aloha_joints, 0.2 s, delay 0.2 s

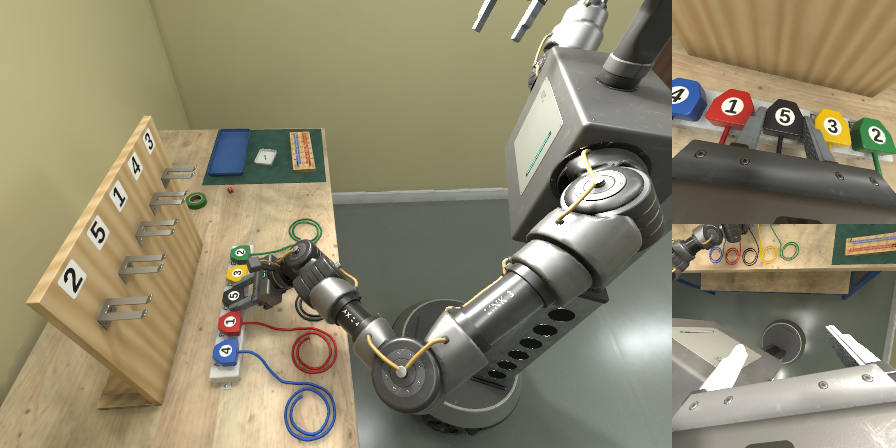R joints 15 138 48 137 -27 55 -9, 257 -182 515, 25 35 -90, 63 -77 -12, 110. L joints 47 45 -63 93 -17 -66 -85, 687 385 53, 75 31 -58, 37 -93 -1, 49. Torso joints 791. Camera 365 715 739, 18 -66 -72, -95 -30 3
[0.821, 0.784, -1.096, 1.621, -0.292, -1.145, -1.478, 0.44, 0.263, 2.403, 0.830, 2.399, -0.474, 0.966, -0.153, 1.00, 0.791]

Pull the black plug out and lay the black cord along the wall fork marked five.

[0.891, 0.837, -1.185, 1.708, -0.158, -1.186, -1.519, 0.32, 0.255, 2.409, 0.828, 2.399, -0.473, 0.958, -0.156, 1.00, 0.792]
